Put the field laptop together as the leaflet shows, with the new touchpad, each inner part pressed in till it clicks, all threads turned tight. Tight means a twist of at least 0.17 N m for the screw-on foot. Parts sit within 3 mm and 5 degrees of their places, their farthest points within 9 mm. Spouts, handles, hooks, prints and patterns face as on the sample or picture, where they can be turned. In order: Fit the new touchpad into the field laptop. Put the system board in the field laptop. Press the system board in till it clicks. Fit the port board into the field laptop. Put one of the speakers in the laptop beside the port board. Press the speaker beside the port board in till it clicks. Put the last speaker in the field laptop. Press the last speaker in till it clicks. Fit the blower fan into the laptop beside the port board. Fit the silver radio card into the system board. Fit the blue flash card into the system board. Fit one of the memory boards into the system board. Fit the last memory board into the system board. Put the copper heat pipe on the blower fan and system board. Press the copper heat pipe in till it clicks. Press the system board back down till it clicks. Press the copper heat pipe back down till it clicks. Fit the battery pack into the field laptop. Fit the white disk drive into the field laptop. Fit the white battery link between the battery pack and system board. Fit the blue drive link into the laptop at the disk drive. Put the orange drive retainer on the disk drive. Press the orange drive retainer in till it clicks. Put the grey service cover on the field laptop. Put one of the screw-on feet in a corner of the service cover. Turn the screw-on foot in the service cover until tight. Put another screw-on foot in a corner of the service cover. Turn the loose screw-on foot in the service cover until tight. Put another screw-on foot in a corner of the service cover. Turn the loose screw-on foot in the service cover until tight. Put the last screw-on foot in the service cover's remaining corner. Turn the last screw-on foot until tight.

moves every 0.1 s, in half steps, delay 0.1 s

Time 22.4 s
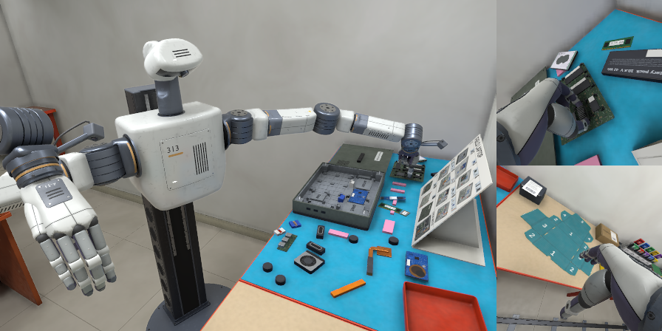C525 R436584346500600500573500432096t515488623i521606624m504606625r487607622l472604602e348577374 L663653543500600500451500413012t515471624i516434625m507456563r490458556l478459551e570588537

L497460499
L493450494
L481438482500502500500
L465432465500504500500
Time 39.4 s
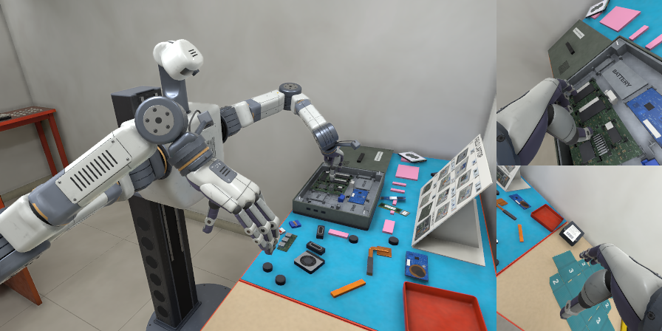C525 R494583359500600500595500467096t515488623i521606624m504606625r487607622l472604602e402577349 L581639528501600499446500416043t515489624i515405623m507457575r490460566l479461560e541574584

L450470419500586500500
L444484413500594500500i500504500
L442492412500596500500
L441496410498596501500e498494501
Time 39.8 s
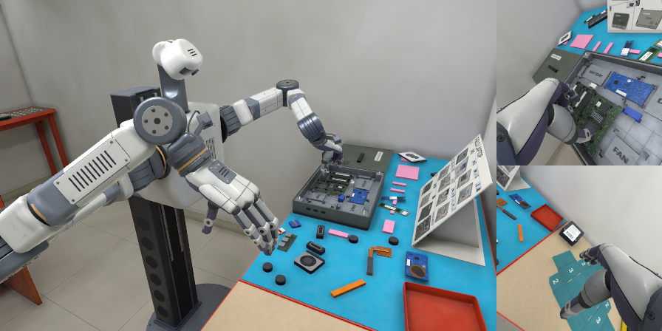C525 R494584359500600500594500467096t515488623i521606624m504606625r487607622l472604602e402577349 L573633515500600500414500449037t515489624i515417626m507457575r490460566l479461560e541573584

L440498408498598501500e499494498
L443500409498598501500e501496497
L443502409498598501500e505498491
L444506411498596501500e510496487
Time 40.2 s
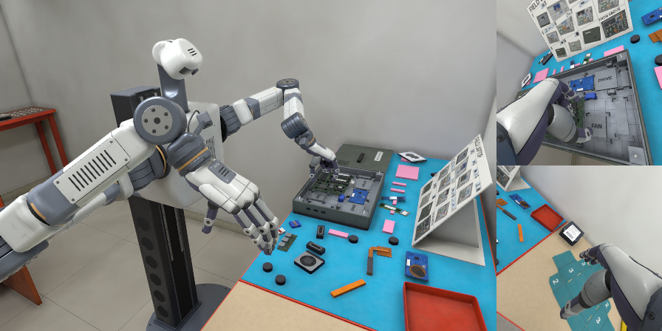C525 R494584359500600500594500467096t515488623i521606624m504606625r487607622l472604602e402577349 L561632496500600500402500519036t515489624i515418625m507457575r490460566l479461560e542571583

L444506411498596501500e515492478
L443508409498598501500e521488467
L443510409498598501500
L445512408498596501500
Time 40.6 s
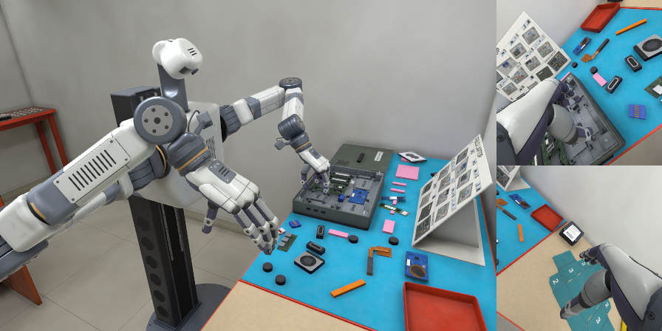C525 R494584359500600500594500467096t515488623i521606624m504606625r487607622l472604602e402577349 L550633479500600501433500575036t515489624i515418625m507457575r490460566l479461560e546569577

L445514408499596503500
L444518407499596503500e543476409
L444522407499598503500e544478396
L445526408498596501500
